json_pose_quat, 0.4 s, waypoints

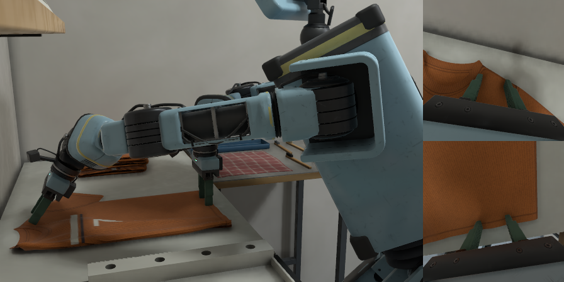R 401 -18 815, 0 0 -100, 58 -82 0, 51. L 757 232 818, 48 32 -81, 57 -82 1, 48. Base. Camera -10 1089 1251, 32 -92 -23, -94 -33 -1
{"right": {"position": [0.401, -0.018, 0.815], "rotation": [0.002, -0.953, -0.303, 0.002], "gripper": 0.051}, "left": {"position": [0.757, 0.232, 0.818], "rotation": [0.087, -0.909, -0.284, -0.292], "gripper": 0.048}, "base": [0.000, 0.000, 0.000]}

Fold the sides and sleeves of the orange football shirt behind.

{"right": {"position": [0.400, -0.016, 0.812], "rotation": [0.002, -0.953, -0.303, 0.003], "gripper": 0.041}, "left": {"position": [0.756, 0.234, 0.816], "rotation": [0.088, -0.909, -0.284, -0.293], "gripper": 0.038}}
